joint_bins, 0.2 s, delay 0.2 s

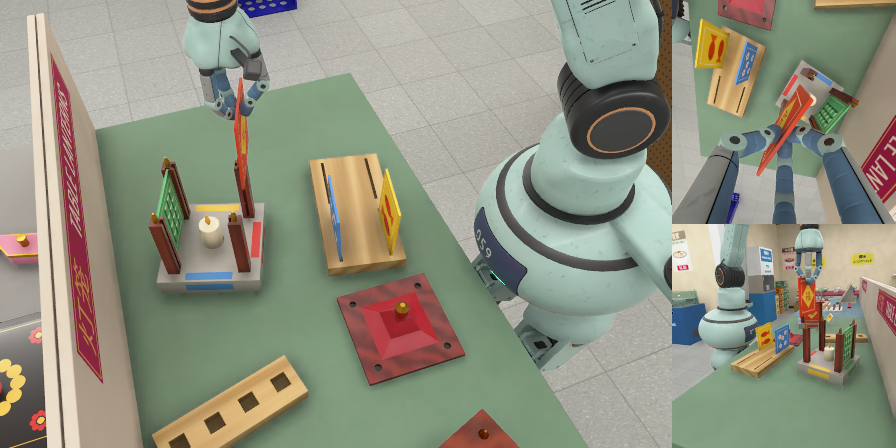R joints 24 19 90 2 68 -7, 454 -200 1121, -4 1 -100, 95 -30 -4, 1, tips 0 -11 147, 7 5 146, -6 4 146. Torso joints 308. Base. Camera 540 428 1630, -22 -58 -78, -94 35 1

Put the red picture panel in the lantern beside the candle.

127 131 127 127 128 131 0 128 128 128 128 128 128 128 128 128 128 128 128 128
